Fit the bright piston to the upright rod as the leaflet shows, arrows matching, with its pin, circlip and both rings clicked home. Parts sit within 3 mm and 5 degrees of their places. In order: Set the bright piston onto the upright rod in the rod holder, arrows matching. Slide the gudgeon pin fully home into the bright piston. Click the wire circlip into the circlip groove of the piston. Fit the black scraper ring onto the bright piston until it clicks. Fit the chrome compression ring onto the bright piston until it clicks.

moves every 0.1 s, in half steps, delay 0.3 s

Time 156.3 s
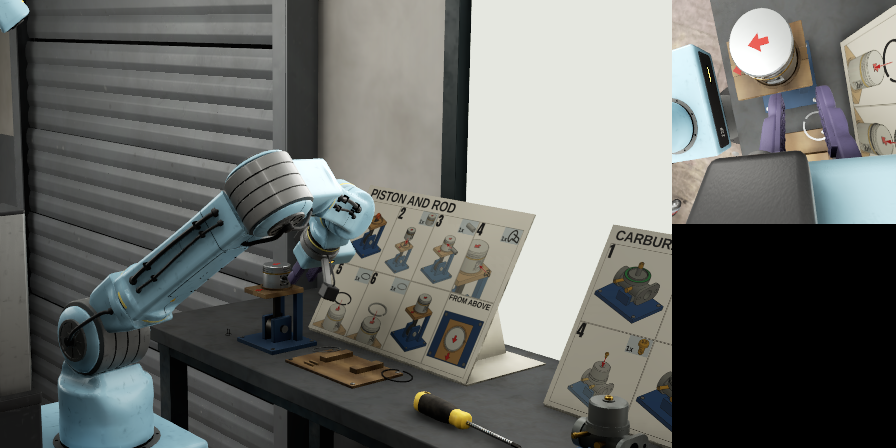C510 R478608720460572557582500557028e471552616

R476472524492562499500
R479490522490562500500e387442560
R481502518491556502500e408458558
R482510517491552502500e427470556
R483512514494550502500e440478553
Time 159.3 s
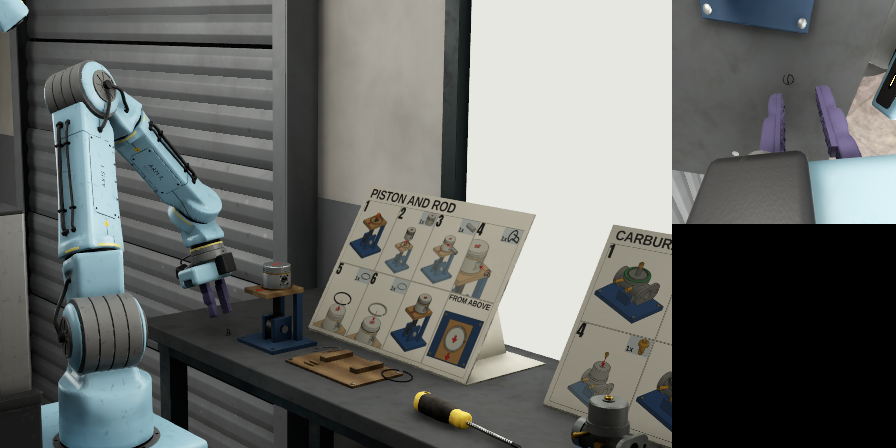C510 R445630743530594483449500414028e389528707

R511524494500494500500
R515538490498492501500
R514538489500494503500
R508528491501496502500
R503514495
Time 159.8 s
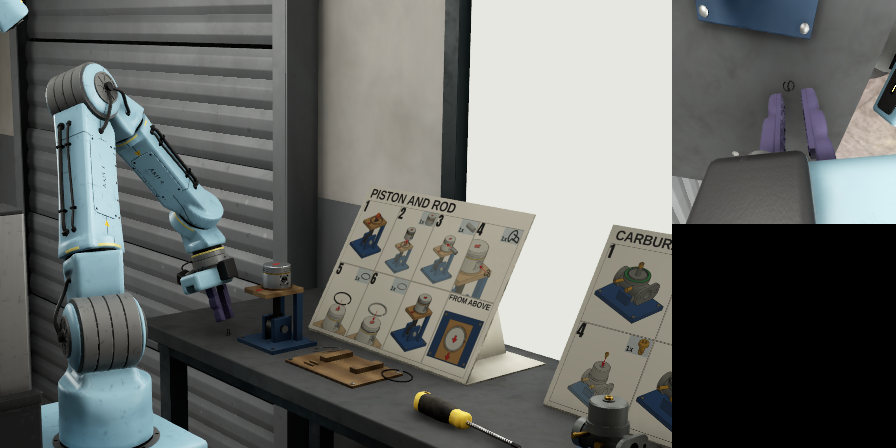C510 R446632742530594483450501413015e389529708

hold
hold
hold
R500500500500500500485
hold
hold
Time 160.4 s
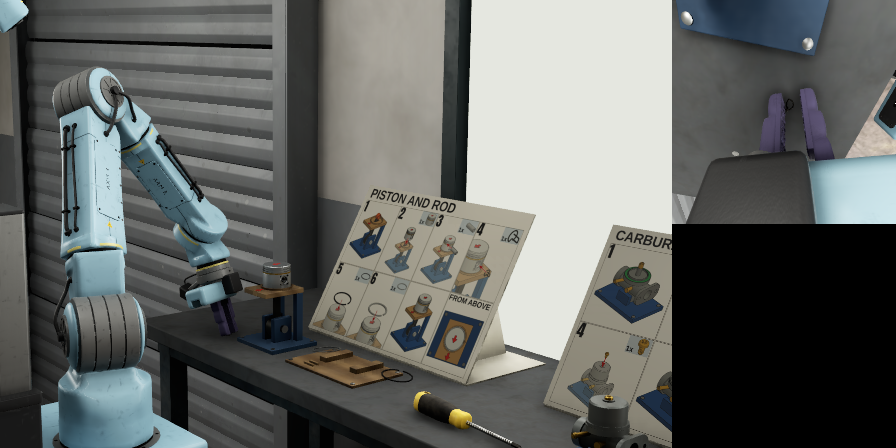C510 R448638740530594484453500412015e391531712

hold
hold
hold
R498474501
R497446502501502502500
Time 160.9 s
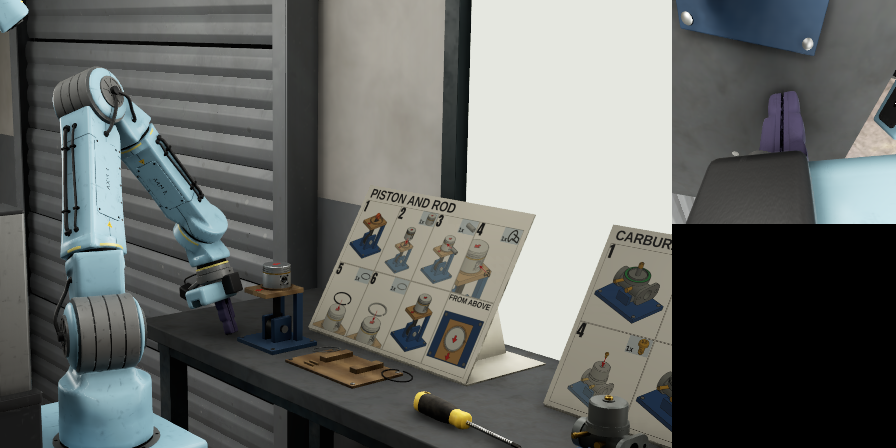C510 R448638740530594484453500412000e391531712

R502420496506504511500
R513404490509506518500e551450403
R519390485513506523500e565450389
R522388483516508526500e562462392
R530392476521512537500e561472400
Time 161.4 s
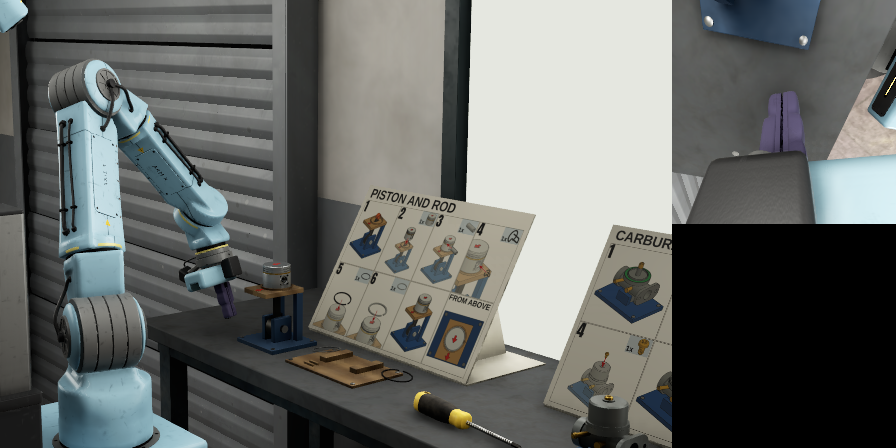C510 R447628740527595486452500412000e392526703

R538404470527514547500e555484418
R542430466534516552500e539494456
R544454465538516554500e526500497
R543470468540516553500
R543480468540516550500e526514564
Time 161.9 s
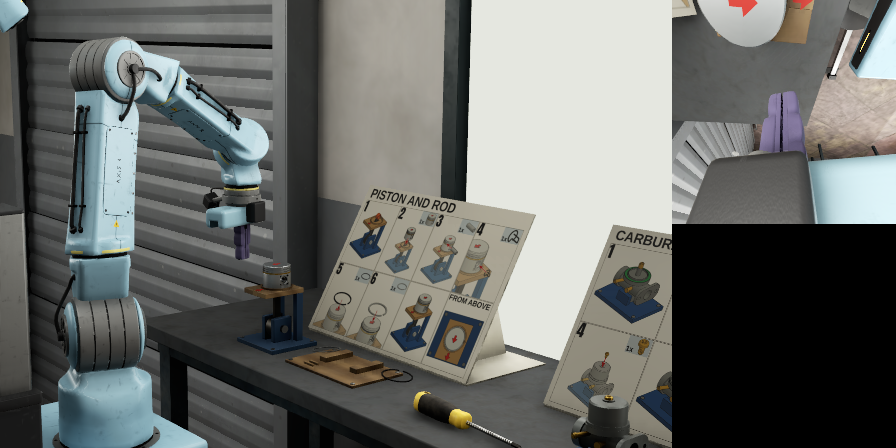C510 R455600734496600502444500417000e408516676

R543484471539516546500e536522581
R543486474538516541500e553526576
R541488475536514538500e569528560
R538490474533512535500e574528541
R529502479527510527500e567526526
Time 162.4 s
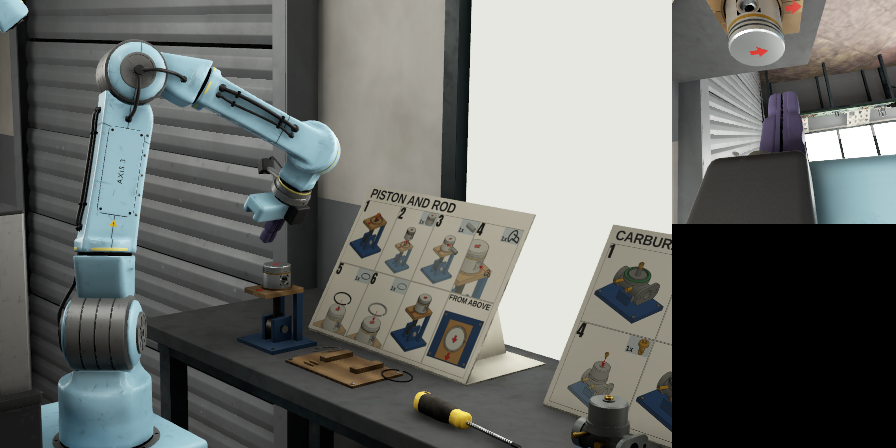C510 R466591725456581539433500426000e416519685

R523514484521508519500e555522518
R516518488517506515500e548520513
R516520488516506513500e547522514
R514520489514504514500e548528525
R515524490514504514500e551542548
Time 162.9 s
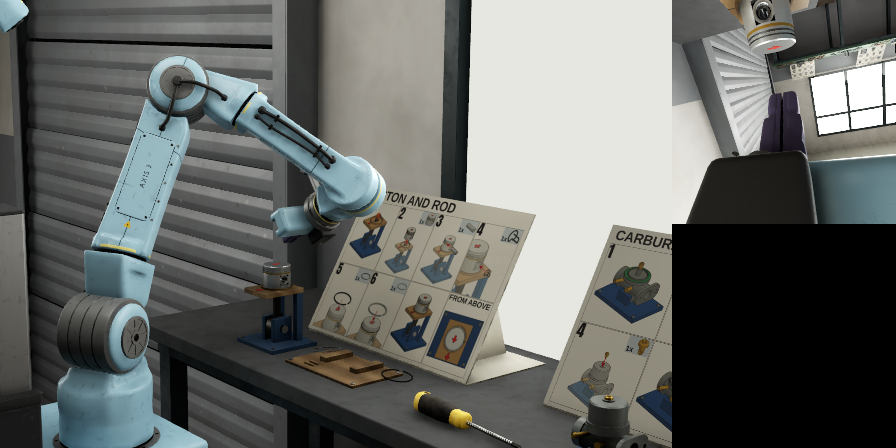C510 R475590719443553563426500433000e433526696

R512554493510504510500e555560569
R504586499e556576580
R493580511501502502500
R482550519
R484522515
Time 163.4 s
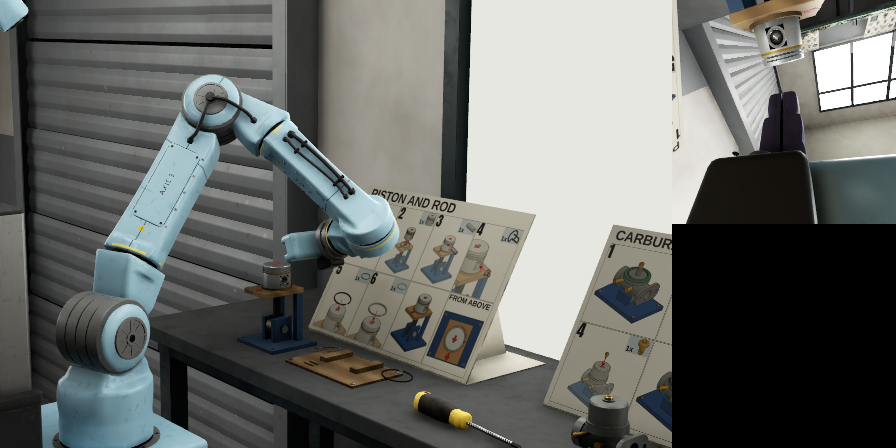C510 R479596716440538571424500436000e446536706

hold
R500500500
hold
R500498500
R502478499e491480479
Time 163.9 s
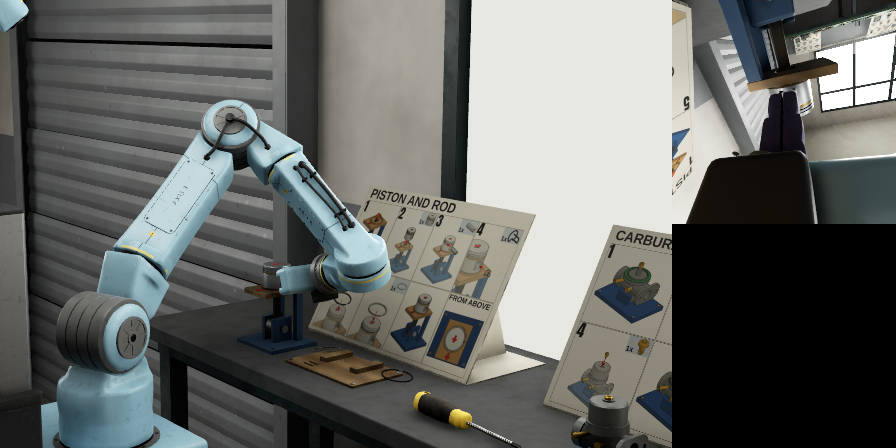C510 R476611719441537572423500436000e450545717

R503454498e477460462
R500426497495498494500e454446455
R497412502488498489500e431440458
R492436506477498480500e419458485
R492476509465500472500e418484519
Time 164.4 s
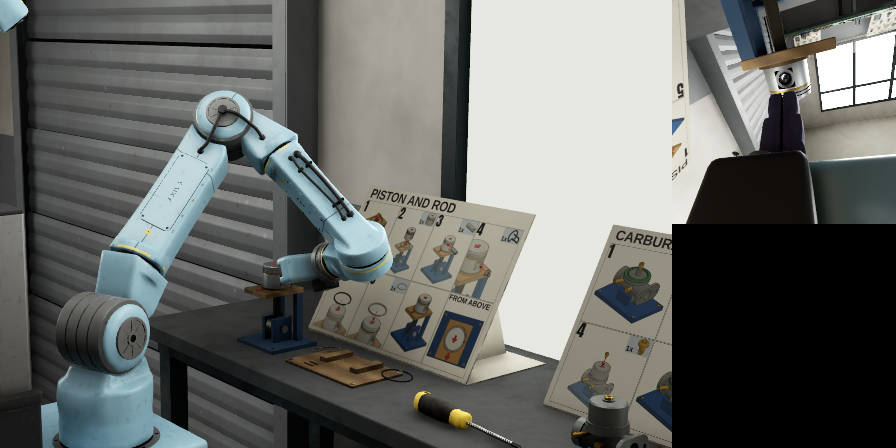C510 R477604718441537571423500436000e448541713

R492496512458500467500e415496537
R490502510454500462500e411512555
R490510510452500459500
R490514510448498457500
R490512510443498454500
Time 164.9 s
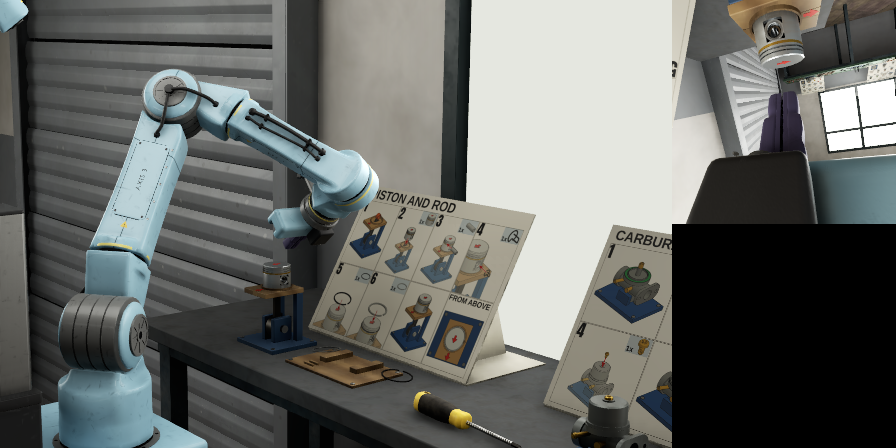C510 R475593720454569556423500436000e427532712

R490510510441498452500e406608606
R492508509444498452500e415622599
R493506508445500454500
R493506508444500455500
R492512506453500463500
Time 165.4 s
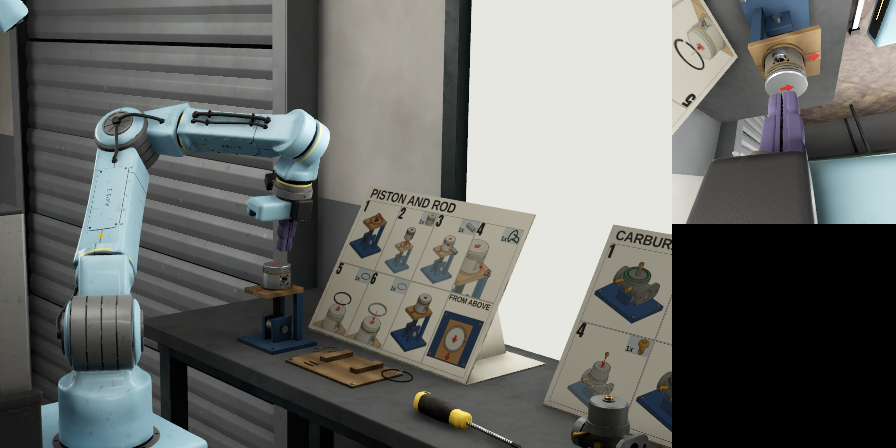C510 R472595723491599511423500436000e401550737

R495524504470500475500e461580528
R499522498484500487500e475538510
R500510500
hold
hold
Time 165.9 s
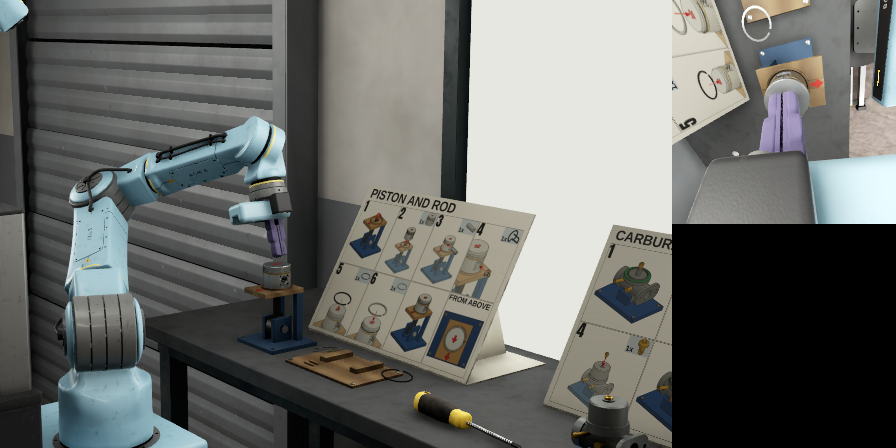C510 R471599725523594473423500436000e385581753

R500502500
R498508501
R498514501e493500498
R498512501e495496497
hold
hold
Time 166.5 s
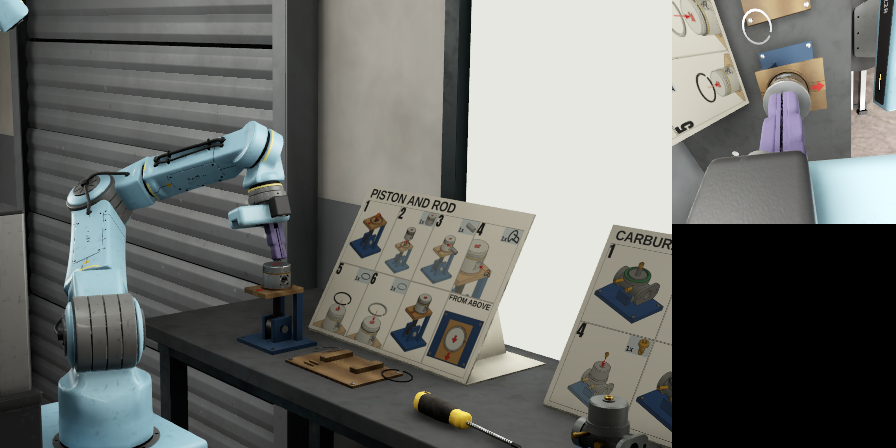C510 R470600725524593472423500436000e384583753

hold
R500500500500500500510
R500500500500500500509
hold
hold
hold
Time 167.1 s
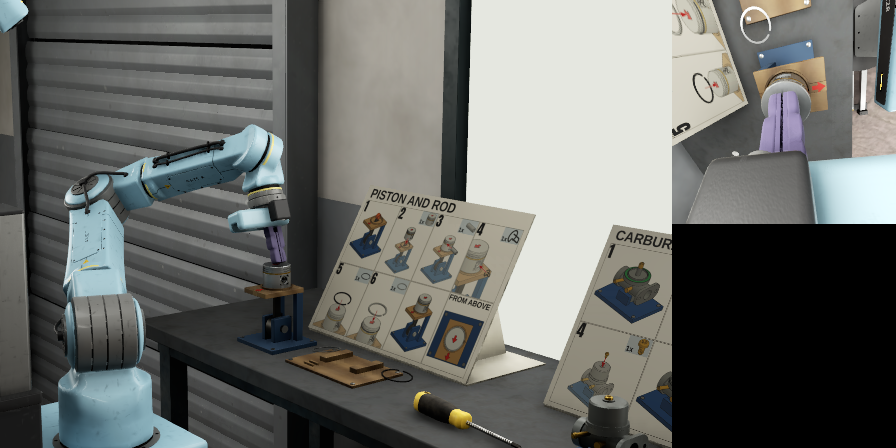C510 R470601725524593472423500436003e383582753

R501500502e496490495
R501498504e493482491
R498494507e490480490
R497494505e491484492
R497496502
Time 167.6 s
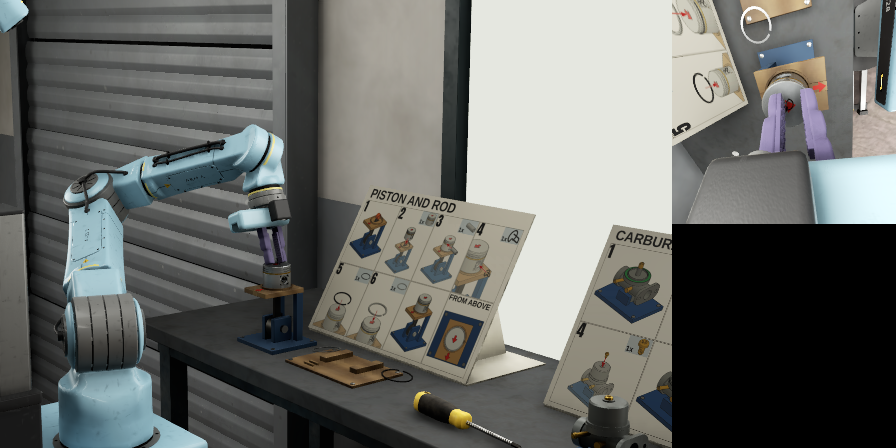C510 R471601725524593472423500436015e383581753

hold
hold
hold
R500500500500500500485
hold
hold
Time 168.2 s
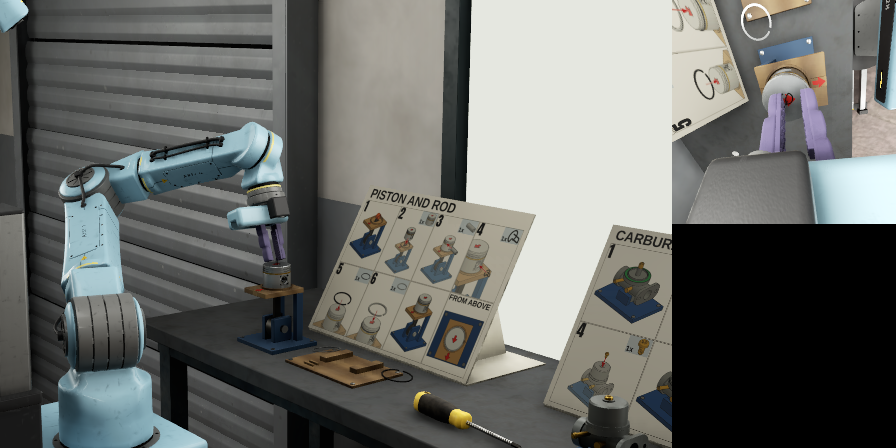C510 R470600726523593472423500436015e381578751

hold
hold
hold
R498476501502500503500
R500452503510500510500e514442476
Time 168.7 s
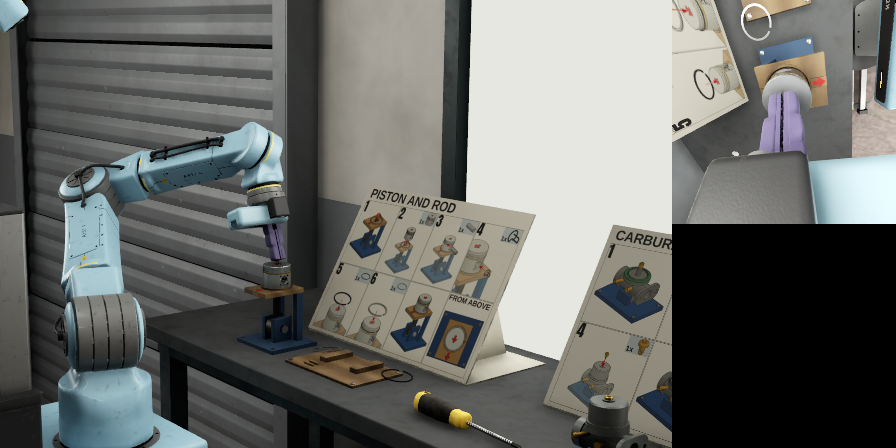C510 R470600726523593472423500436000e381578751

R503450495531500526500e548420470
R511462488551502541500e581406461
R515482483560502549500e592388439
R513500482561500551500e592382419
R513514482561500551500e599392409
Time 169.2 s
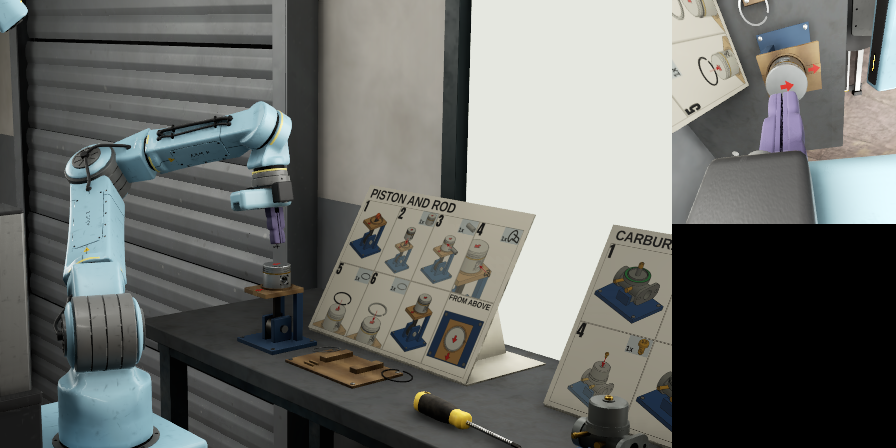C510 R470592726511599487423499436000e385568747

R515520480561502551500e610414410
R513522484555502543500
R512522486547502537500
R512526486543500535500e598478440
R512534483539500533500e603502462
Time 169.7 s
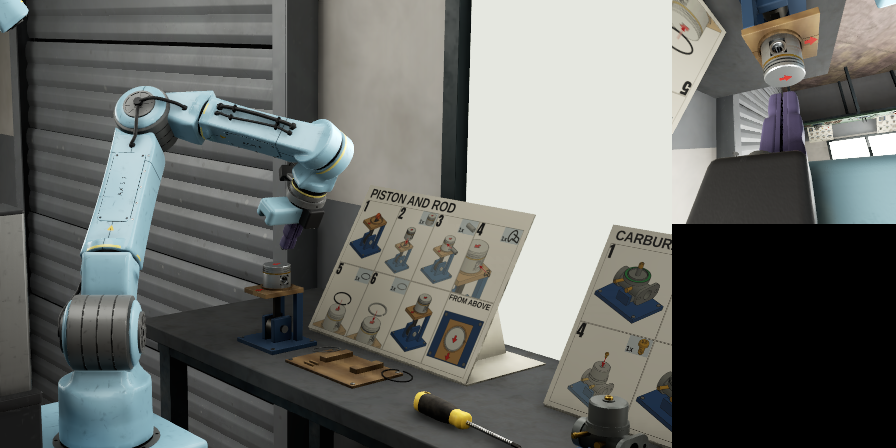C510 R474593721469588536423499436000e412540726

R512544486538502531500e604518473
R507548489535502528500e597526474
R498542501527502524500e573528485
R489532512518500516500e543530512
R490520510509500508500e519522518
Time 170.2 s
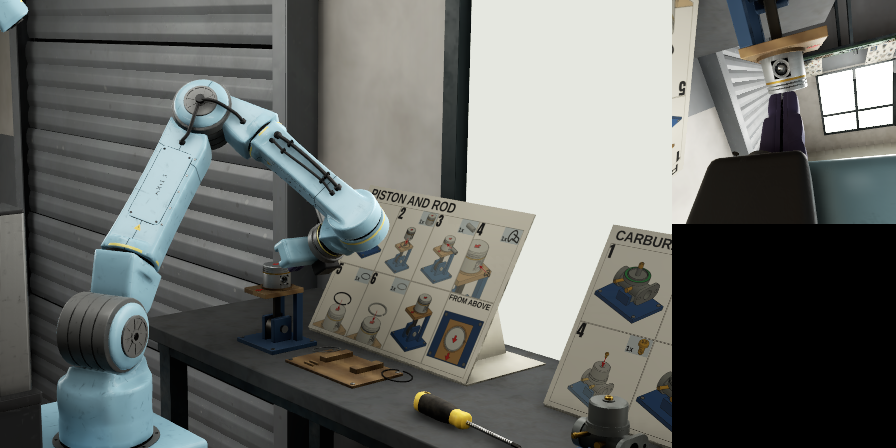C510 R477602717446553565423500436000e439536712

Re506510508
hold
R500498500500500500500
R500500503
R495500507
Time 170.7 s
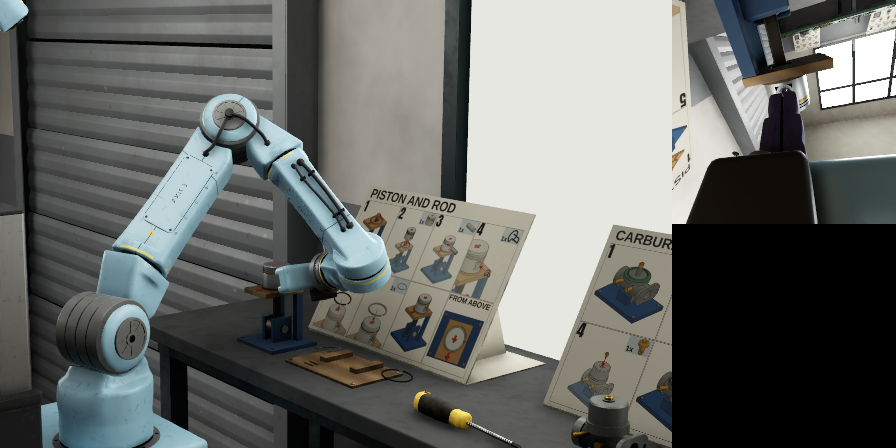C510 R476610718440535572423500436000e450542712

R492502512499500498500
R490500513
R492500512
R492500509e492496499
R493500508e495494497
hold
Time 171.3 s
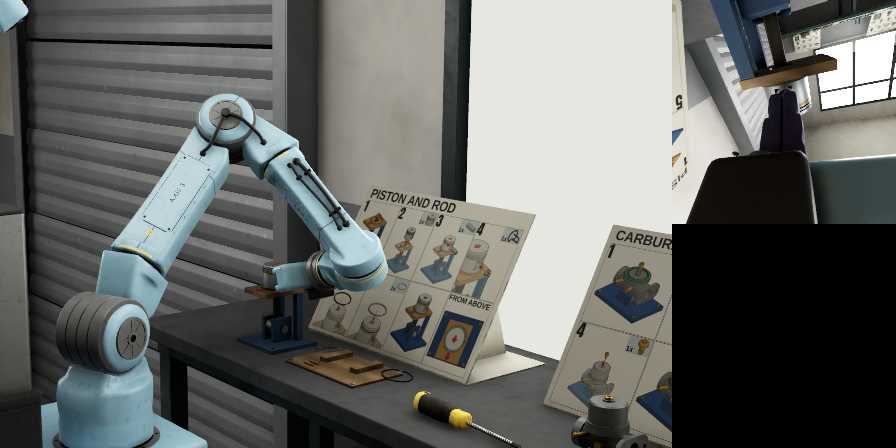C510 R474610720440536572423500436000e448542714

hold
R502500499
R505500493
hold
hold
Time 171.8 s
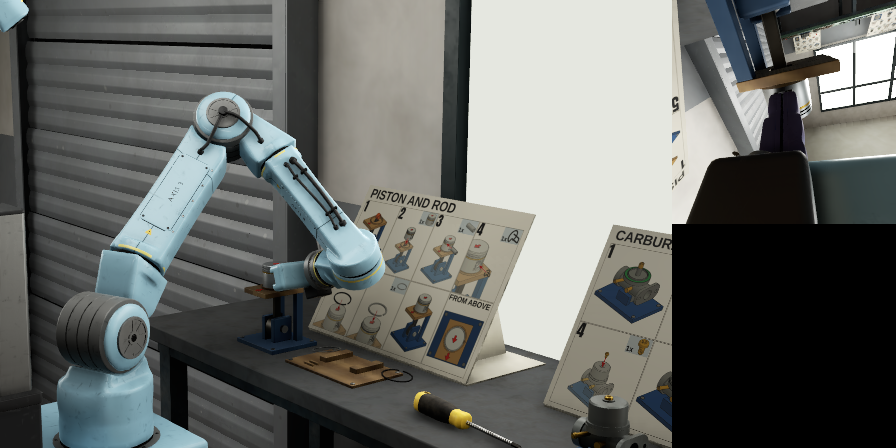C510 R474610721441536572423500436000e447541714

R503498498500500500540
R503498498500500500540
R503498498500500500540
R502500499500500500540
R500500500500500500532
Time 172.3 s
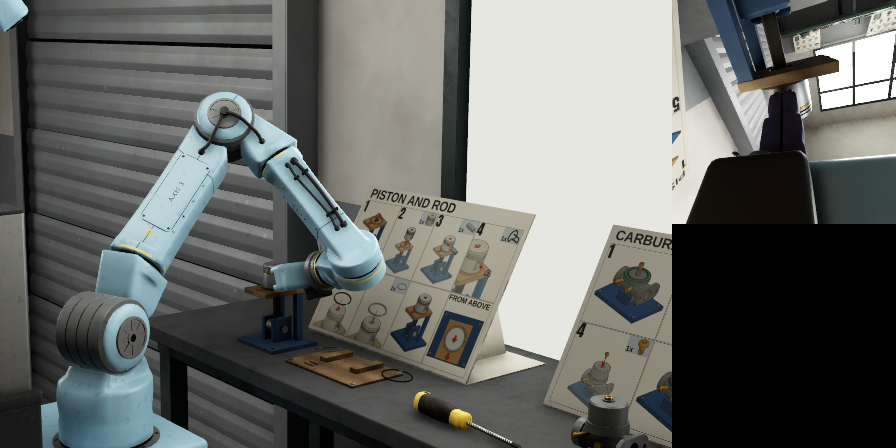C510 R474610721440536572423500436000e448541714

hold
hold
hold
hold
hold
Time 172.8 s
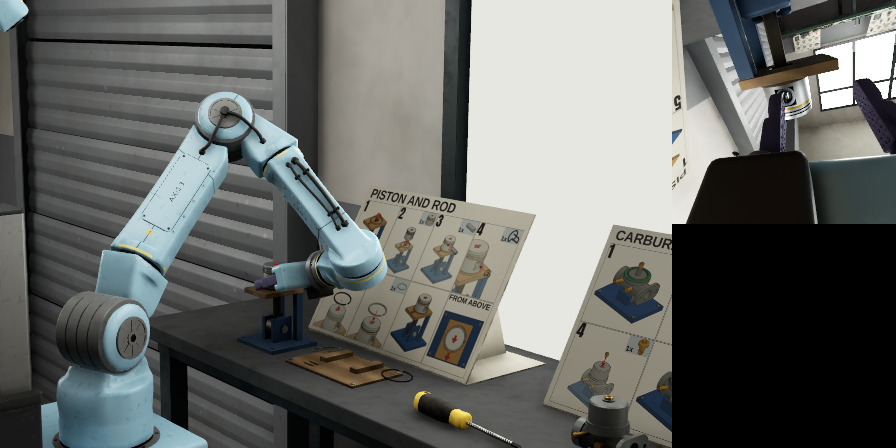C510 R474609721440536572423500436059e448541713

R511498488499500498500
R522490480493500495500
R524472476480498485500
R521458475471498477500
R517460479473500476500
R513470484479500481500
R508484494488500492500
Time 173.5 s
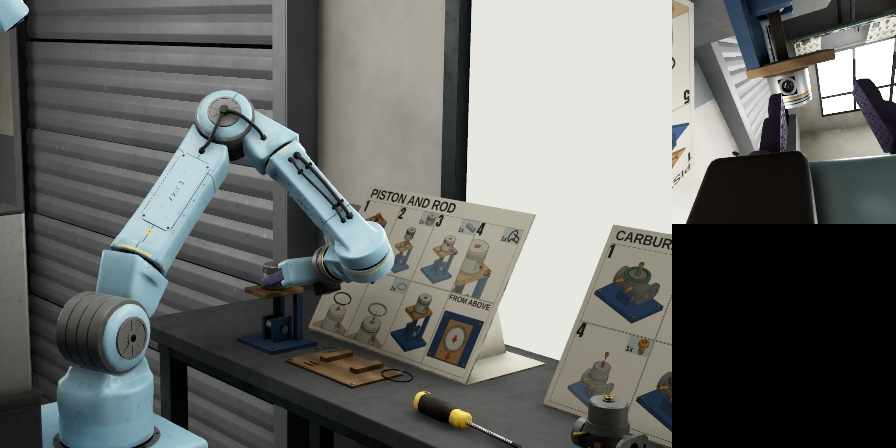C510 R478607717442544569423500436059e447540713

R503494498496500498500
hold
hold
hold
R498500501
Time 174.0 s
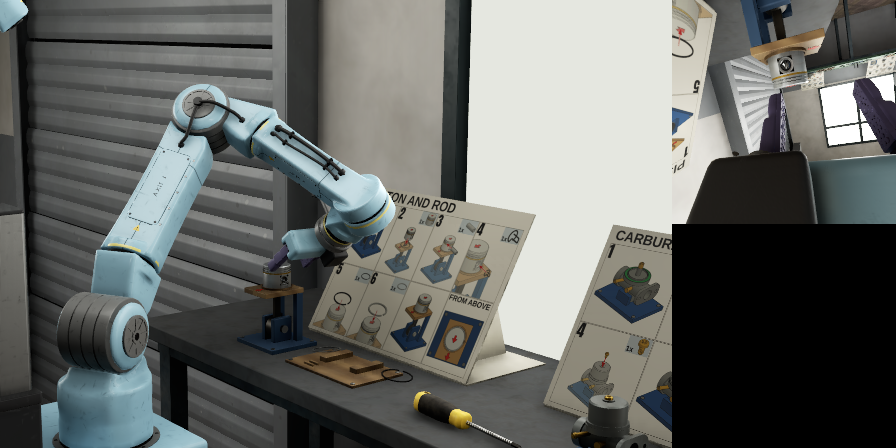C510 R481600713449561561423499436059e439538716

R497498500500498497500
R496496498501494494500
R493492498501492492500
R492490496503490490500
R489488496503486488500
R488484494503484485500e476490496
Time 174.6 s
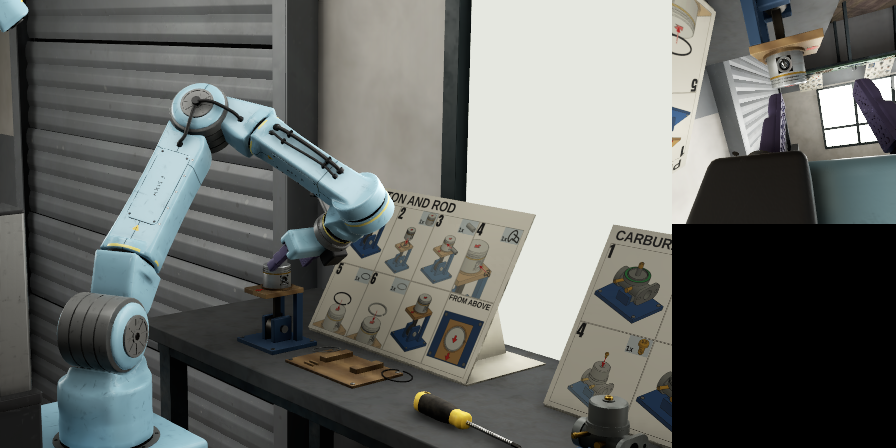C510 R480599713449562560424501434059e438538715

R487482493505482483500e473490496
R487482493505478481500
R487480490507476479500
R483478488507474477500
R483476485507472474500e462480484
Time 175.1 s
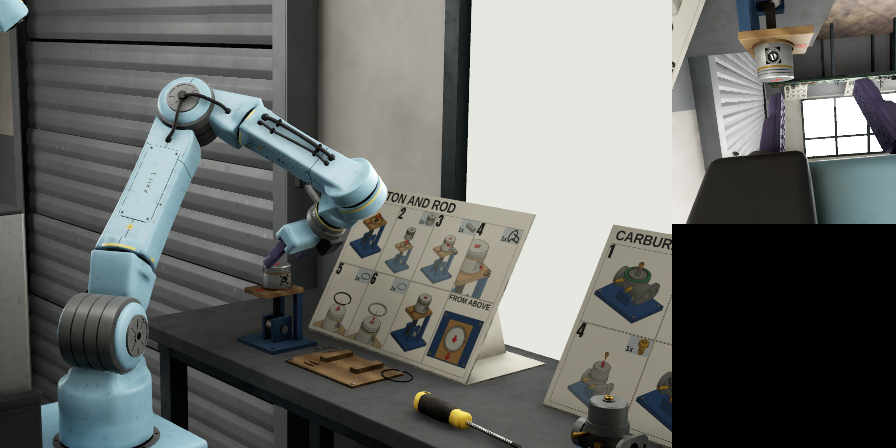C510 R477596712450567555435512425059e432535714

R483476482507470474500e463482483
R484476480509468473500e463480476
R487476477509466473500e463478470
R488474476509464473500e463476466
R490476472509462470500e463478463
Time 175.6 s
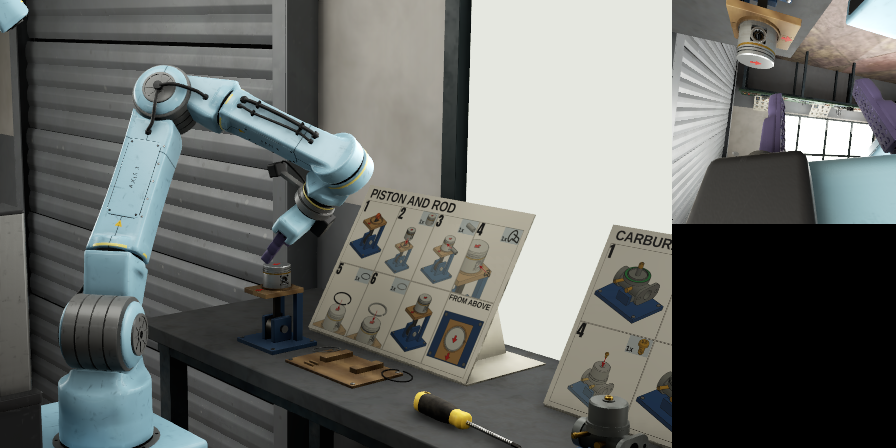C510 R473590708453575547460530413059e423530709

R491478469511462468500e463478460
R495480468510462471500e468478457
R498480466510460471500e471478451
R501482463509458470500e474480449
R504486461511456468500
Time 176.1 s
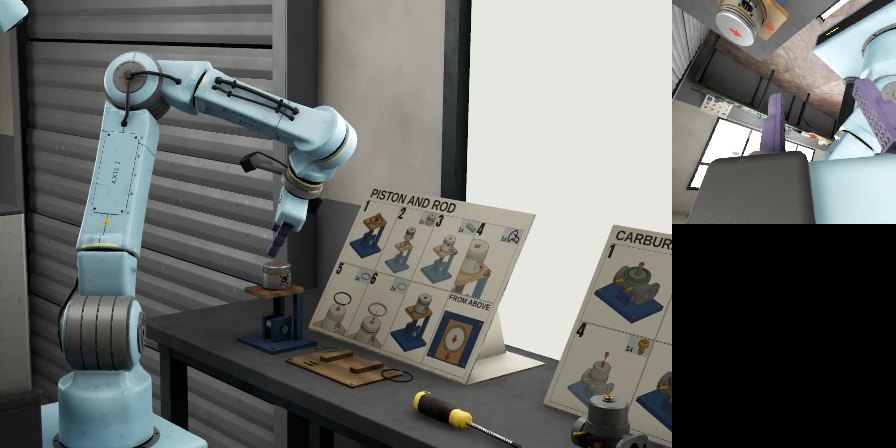C510 R470583701461583539500543410059e413524700

R512490460510456471500
R514494460510458474500e492486442
R519498459509458473500e497488441
R523502461509456473500e501490443
R527508463508456475500e509492444
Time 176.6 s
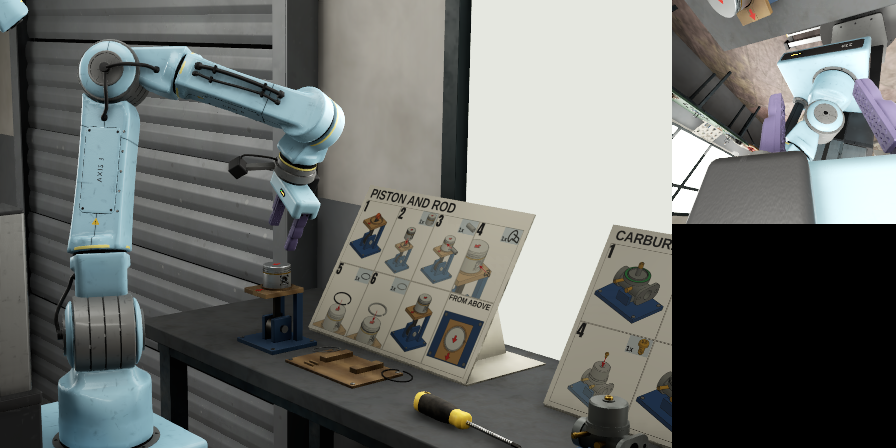C510 R471579691471589534547544423059e407518686

R531512462507458477500e515494445
R535516464507458477500e520494448
R536522469505458478500e524496453
R539526472504458479500
R542530472504458479500
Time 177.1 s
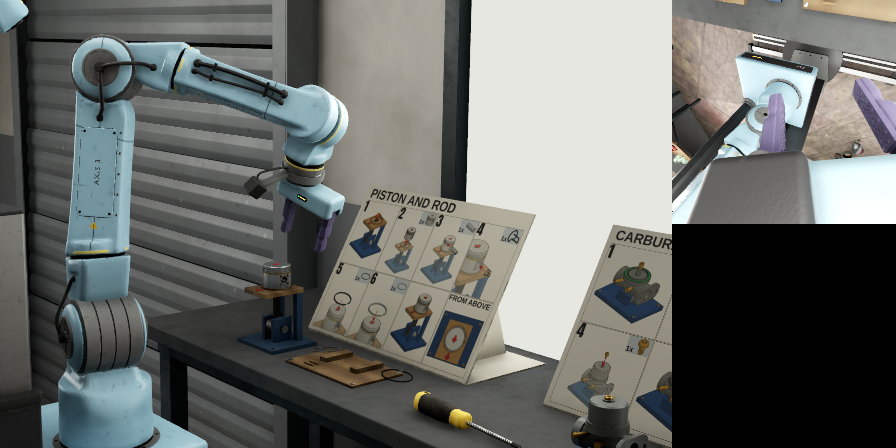C510 R478581680480593531582533453059e409516670

R543534476503460482500
R543538481502460483500e542506469
R543542484499460483500e542508479
R546548487499456483500e548510483
R546548487499458486500e550510483
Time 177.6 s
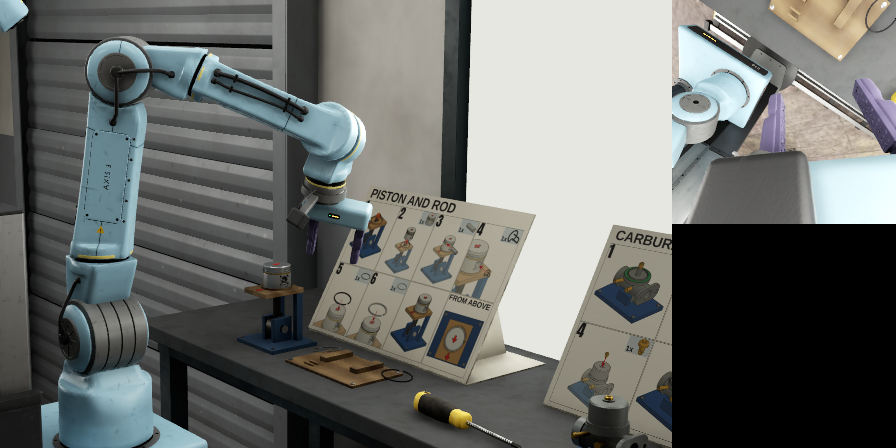C510 R488587673486595528597518487059e418516657

R541546493497462487500e548510490
R537548496497464487500e546512494
R536550497497464490500e544514498
R533548499495464491500e544514503
R532546502495466491500e543514506
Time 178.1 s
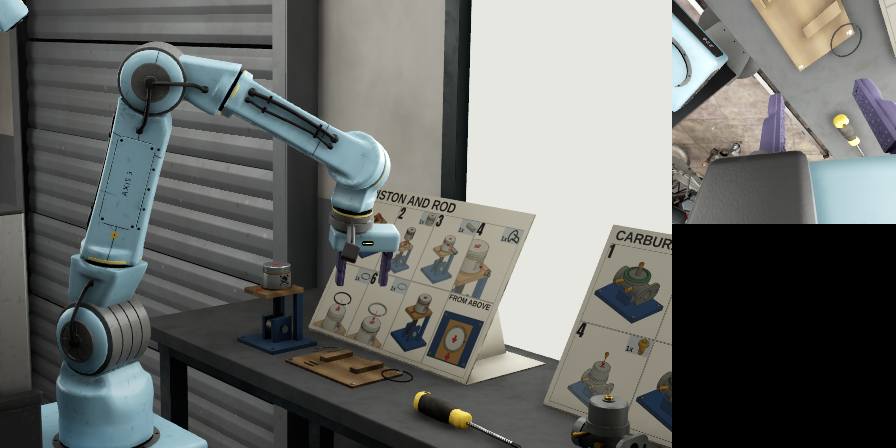C510 R500599669490597523597505524059e431518652

R530544502495468491500e539514507
R527544502495470491500e536514510
R525542506494470492500e536514513
R522538505493472495500e534514514
R521534504495476494500e530512515
